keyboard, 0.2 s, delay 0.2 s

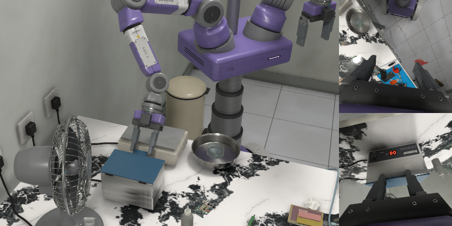R -74 993 1228, -21 74 -64, 95 0 -31, 50. L 475 676 1416, 0 100 0, 88 0 47, 94. Camera 1117, 1 57 82, 100 -2 0

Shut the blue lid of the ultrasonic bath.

R> z30
